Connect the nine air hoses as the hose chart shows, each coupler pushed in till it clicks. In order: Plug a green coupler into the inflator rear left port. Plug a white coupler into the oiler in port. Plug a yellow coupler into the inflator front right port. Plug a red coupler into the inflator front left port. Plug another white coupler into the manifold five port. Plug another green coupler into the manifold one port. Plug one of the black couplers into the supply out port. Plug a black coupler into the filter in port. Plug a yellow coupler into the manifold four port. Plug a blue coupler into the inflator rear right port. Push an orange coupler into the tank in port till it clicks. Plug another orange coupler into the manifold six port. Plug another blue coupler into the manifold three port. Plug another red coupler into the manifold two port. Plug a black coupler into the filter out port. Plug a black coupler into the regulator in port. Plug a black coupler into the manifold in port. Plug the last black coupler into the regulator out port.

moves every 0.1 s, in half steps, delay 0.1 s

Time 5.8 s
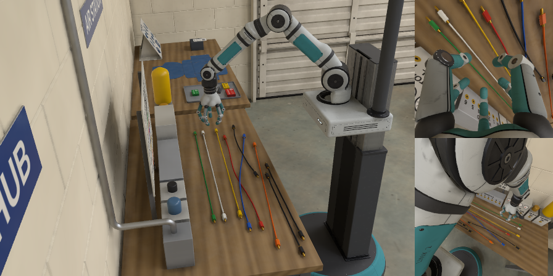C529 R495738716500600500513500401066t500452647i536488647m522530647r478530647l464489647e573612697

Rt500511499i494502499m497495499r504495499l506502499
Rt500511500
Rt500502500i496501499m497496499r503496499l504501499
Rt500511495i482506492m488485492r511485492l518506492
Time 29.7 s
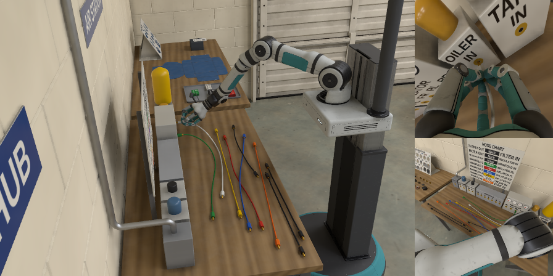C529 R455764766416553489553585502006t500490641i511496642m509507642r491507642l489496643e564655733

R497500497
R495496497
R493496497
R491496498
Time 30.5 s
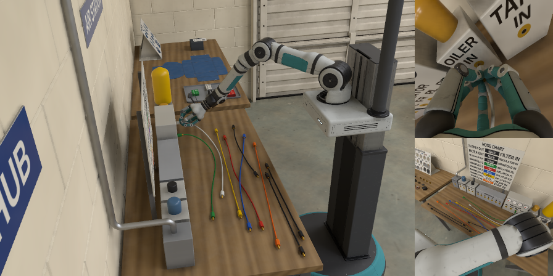C529 R453765765416553489553585502006t500490640i511496642m509507642r491507642l489496643e563657732

hold
hold
R491496496
R485498495
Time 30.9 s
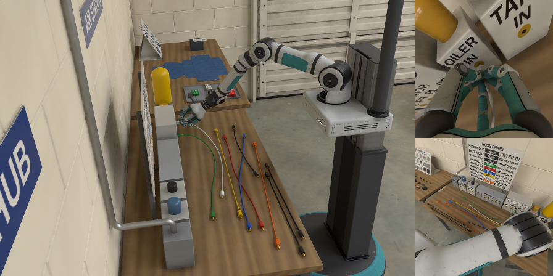C529 R453765765416553489553585502006t500490640i511496642m509507642r491507642l489496643e563657732

R483496496
R478494495
R478494495
R480494494
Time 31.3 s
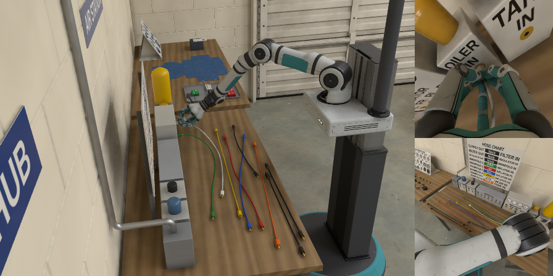C529 R451765765416553489553585502006t500490640i511496642m509508642r491508642l489496642e562658732

hold
R481492496
hold
hold
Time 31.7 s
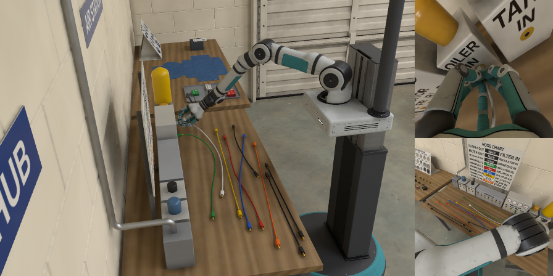C529 R451764765416554489554584502006t500490640i511496642m509508642r491508642l489496642e562659732

hold
hold
R493494497t500516489i471510474r520477475l530510474
R502496500t500508494i480507484m485484484r514484485l521507484
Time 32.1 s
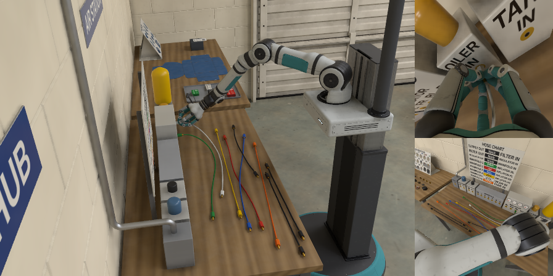C529 R451764765416554489554584502006t500490640i511496642m509508642r491508642l489496642e562659732

R508496500t500493502i500501498m498502498r502502498l500500498
R512494499t500482506i516496504m507515504r492515504l484495503
R525482502t500480506i519495504m509518505r491518505l481495504
R542466505500502500500t500486504i518495504m509517504r491516505l482495504
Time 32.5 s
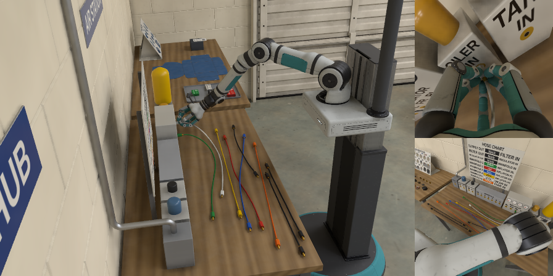C529 R452764765416553489553585502023t500479644i517494644m512514644r488515643l483494643e563657732

R548450505499510496500t500495501i508497502m505507502r496507502l492498502
R548446503498520492500m501502500r499501500
R543448500497534486500i499500500m499499500l501500500
R538454497496544481500l501500500
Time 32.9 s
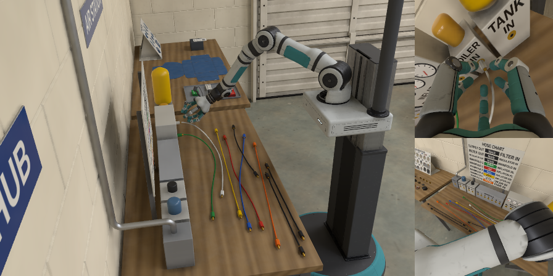C529 R461755767417555495555583497046t500470647i530490647m518525647r482525647l471491646e567644731

R539460493493548477500
R545468490488548474500
R553478488484546473500
R555488487484546473500
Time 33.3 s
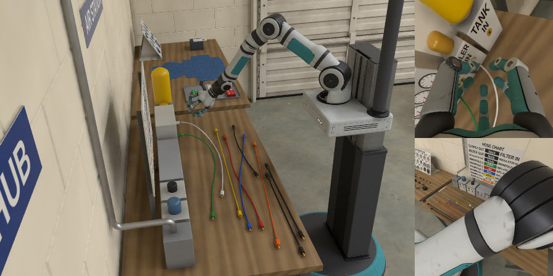C529 R472747767431569519563571469044t500470647i529491647m517524647r482524646l471491646e571627722

R552496486484546473500
R551502482482546473500
R551506482484548475500
R551510482486548475500
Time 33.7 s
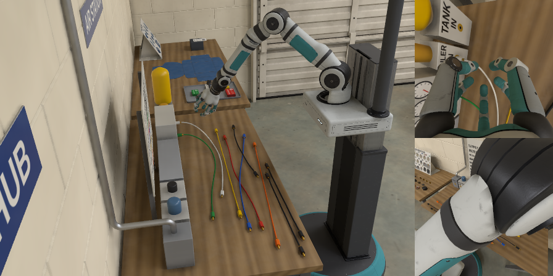C529 R483747764453584529559554440044t500470647i529491647m517524647r482524646l472491646e573620715

R548512485484548475500
R544516486480548476500
R540520487477546479500
R539524489475542479500
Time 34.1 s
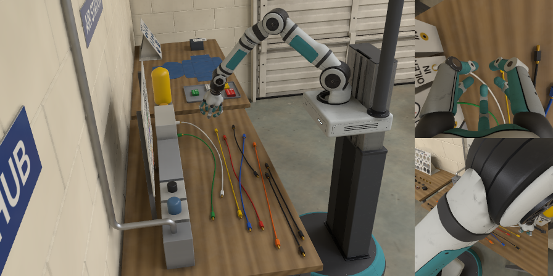C529 R494751761479593529541535416044t500470647i529491647m517524647r482524646l472491646e572619712

R531524493473536482500
R521526493476530487500
R514530497484520491500
R510532498491510496500
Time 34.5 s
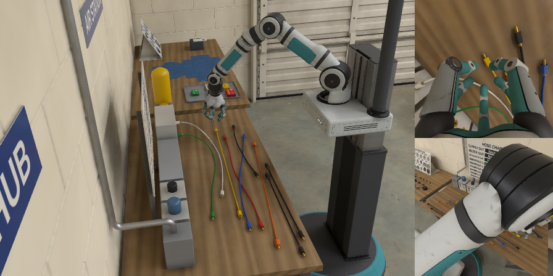C529 R500757759496599515521516403044t500470647i529491647m517524647r482524646l472491646e569624715

R506524499
R502514500
R502506500500500500500
hold
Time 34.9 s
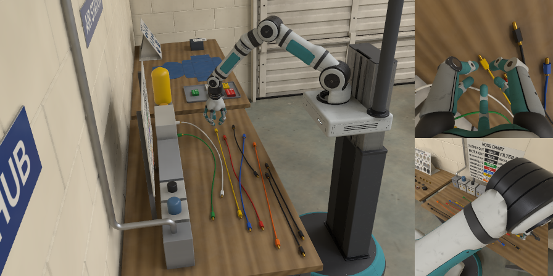C529 R501762759497599513518513403044t500470647i529491647m517524647r482524646l472491646e567628717

hold
R502516498500502500500
R503534495500506500500
R505544495500508500500
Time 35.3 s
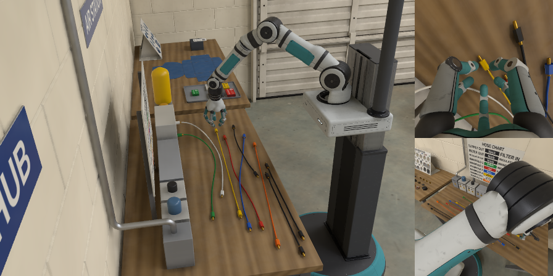C529 R501765759498599512517512402044t500470647i529491647m517524647r482524646l472491646e567630717

R503542497
R503538497500504500500
R502532498
R502522500
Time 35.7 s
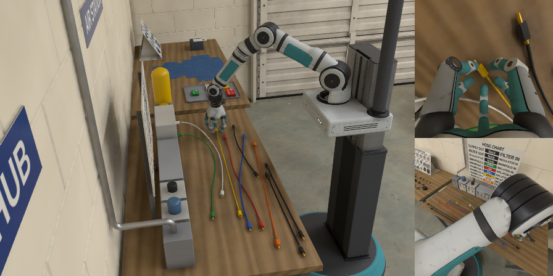C529 R501774758499599512513512402044t500470647i529491647m517524647r482524646l472491646e563636719

R502514500t500502500i498501500m499499500r501499500l501500500
Rt500501500i495502500m497496500r503496500l504502500
Rt500500501
Rt500500501i495502500m497496500r503496500l505502500
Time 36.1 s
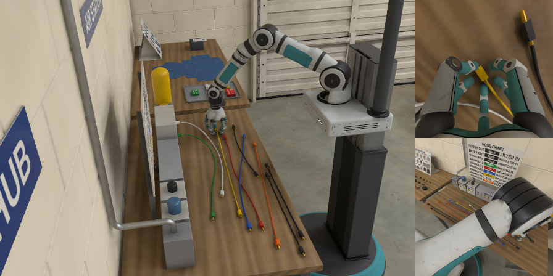C529 R501776758498599513513513402042t500470647i527491647m517523647r483523646l472491647e562638719

Rt500502499i498500499m499499499r501499499l501500499
Rt500506497i495501497m497496497r503496497l505501497
Rt500509496i491503495m495492495r505493495l508502495
hold
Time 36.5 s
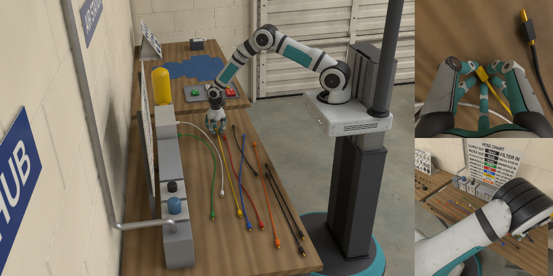C529 R501776758498599513513513402034t500471646i521493645m513519645r487519645l478493645e562638719

Ri495502498m497496498r503496498l505502498
hold
R505502497502500500500m498497499
R505498497515500503500
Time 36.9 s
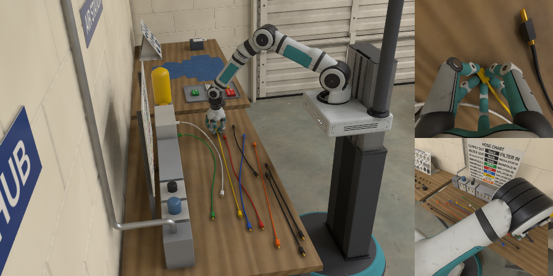C529 R501776758498599513513513402027t500474644i515495642m511515643r489515643l484495642e562638719

R506494492528500504500
R504490491534500505500t500504499i499500500r502497499l501500500
R502490491536500504500m497497498
R502492491536500506500t500505499
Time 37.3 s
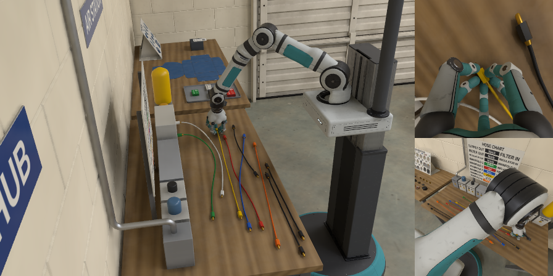C529 R501775758496594533512533406026t500474645i514495642m511515644r489515643l485495642e561635714

R502492491536500506500m497496498r503497499l501500500
R501494494534500505500t500504499i499501500r503497499
R501496496528500504500i498501500l502501500
R502498498517500502500t500502500m497498499r503498499
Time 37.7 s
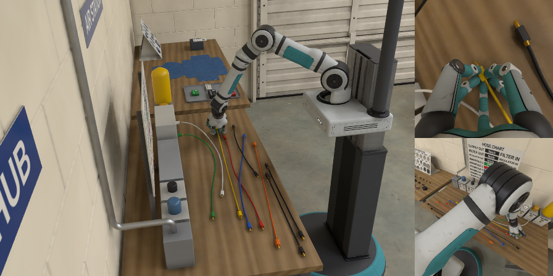C529 R501774757493583555511555417019t500479644i514496642m510512643r490513643l485495642e559635707

Rt500502500r503498499l502501500
Ri498501499m497497499r503497499
Rt500502499i497501499l502501499
R502498500r504497498l503501499
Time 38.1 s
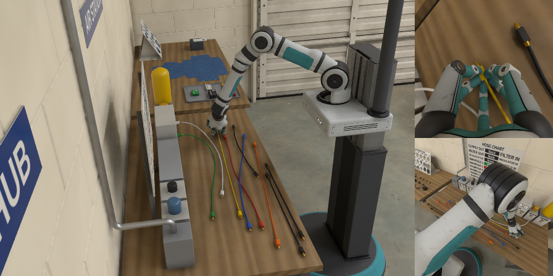C529 R501774757492580559511559420017t500481644i513496642m510512643r490512643l487496642e557637705

Rt500502499i497501499m496497498r504497498
hold
Rt500501500
hold
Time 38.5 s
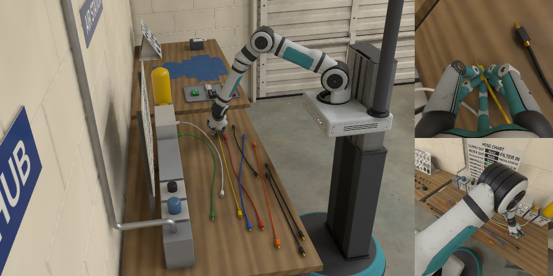C529 R501774757492580559511559420015t500483643i512496643m510511643r490511644l487496643e557637705

Rm496497498r504497498l503501499
Rt500501500i497501499
Rt500502500i496502498m495496498r505496497l504501498
Rt500510495i485505490m489487490r512487489l515505490
R502494502t500519487i473509478m481477477r519477477l527509478
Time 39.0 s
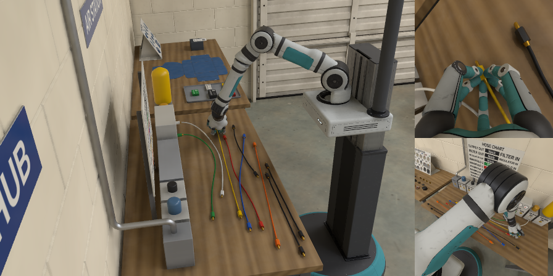C529 R501774757492580559511559420015t500483643i512496643m509511643r490511644l487496643e557637705

R502486502t500521485i469510473m479474472r521474472l530511473
R502476500r521475473l530511474
R500466498496494501500t500517488m480476474r521476474
R499458496492488500500
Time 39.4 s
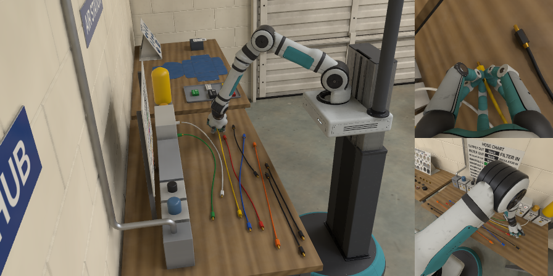C529 R501771757492580559511559420006t500489640i510496642m508507642r491507642l489495642e558635704

R500454492485480499500l530511473
R497454486482470500500i470511473m479476474
R495458477480460501500
R490466465480454503500
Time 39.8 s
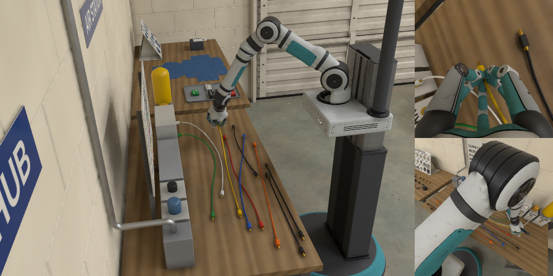C529 R500762755484586549523552418006t500490640i510496643m509507642r491507642l489495643e565625705

R486474458483452506500
R486482456486450509500
R485490452488450511500
R484494450491450512500
